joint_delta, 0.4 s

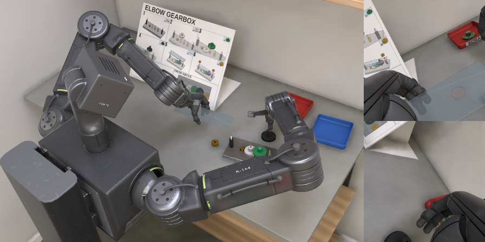R joints 108 45 -117 96 89 -38 18, 594 -157 916, 2 1 -100, 82 57 3, 27, tips 13 19 105, 20 59 105, 5 60 106, -8 34 55, -18 33 49. L joints 123 23 -119 126 66 -68 128, 460 20 953, 6 -22 -97, -97 -26 0, 36, tips 13 -11 104, 20 -64 105, 6 -56 105, -9 -36 47, -18 -35 43. Torso joints 643. Base. Camera -303 -671 1909, 51 52 -69, 66 -75 -8

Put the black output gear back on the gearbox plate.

R496499498500492504505501t500500500i500500500m500500500r500500500l501499502 L500500500500501500499485t500488499i500505499m500505498r500500500l500500500 B500500500
